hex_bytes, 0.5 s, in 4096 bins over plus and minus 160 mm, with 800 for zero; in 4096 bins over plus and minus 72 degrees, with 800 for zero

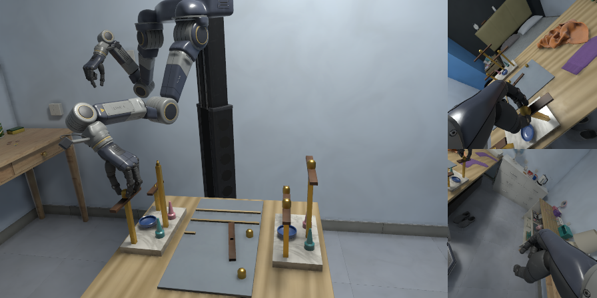R -619 205 1563, 0 100 1, -46 1 -89, 15, tips 15 26 124, 15 68 125, 6 43 74, -10 41 66, -21 39 59. L -301 409 812, 0 100 0, -95 0 30, 19, tips 15 -28 125, 24 -61 126, 6 -63 125, -10 -40 67, -21 -39 60. Base. Camera 605, -2 34 94, 100 5 0

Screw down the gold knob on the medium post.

8007FE800800800800D7E8008008008008008008008008008008008008008008007FE7FF8017FE7F7DE5FC68037777D47F08497E77FB84A7DF8018007BB80B7F87BF800800800
